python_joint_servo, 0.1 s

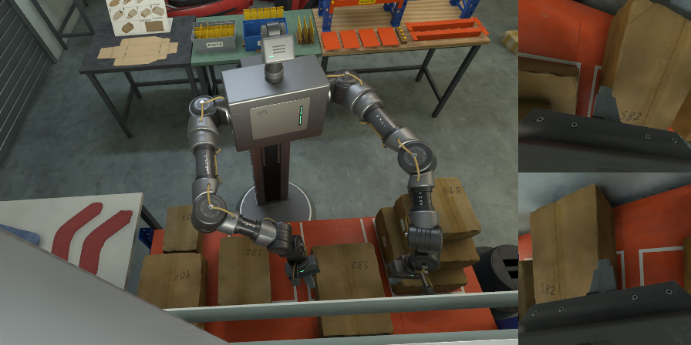R joints 86 11 -108 82 -44 -22 -19, 648 -13 154, 47 28 -84, -1 -95 -32, 0. L joints 93 19 -127 47 -49 34 -60, 703 271 166, 9 -25 -97, -20 -95 22, 0. Torso joints 829. Base. Camera 875 -186 1318, -54 6 -84, 21 98 -6
right.servo_j([1.494, 0.190, -1.886, 1.429, -0.772, -0.387, -0.332])
right.gripper.move(0.000)
left.servo_j([1.622, 0.333, -2.218, 0.829, -0.851, 0.590, -1.048])
left.gripper.move(0.000)
torso.move(0.829)
base.move(0.000, 0.000, 0.000)

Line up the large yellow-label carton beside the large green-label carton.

right.servo_j([1.457, 0.173, -1.933, 1.385, -0.702, -0.391, -0.360])
left.servo_j([1.565, 0.313, -2.224, 0.779, -0.814, 0.585, -1.052])
torso.move(0.827)
